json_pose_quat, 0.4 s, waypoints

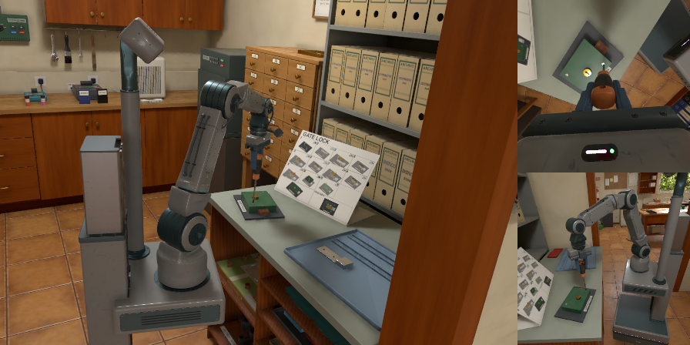R 368 387 208, 0 1 -100, -69 -72 0, 32. Base. Camera -33 -1119 750, 25 91 -35, 97 -24 7
{"arm": {"position": [0.368, 0.387, 0.208], "rotation": [0.002, -0.928, 0.372, 0.003], "gripper": 0.032}, "base": [0.000, 0.000, 0.000]}

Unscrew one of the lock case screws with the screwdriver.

{"arm": {"position": [0.368, 0.387, 0.201], "rotation": [0.002, -0.861, 0.508, 0.001], "gripper": 0.022}}
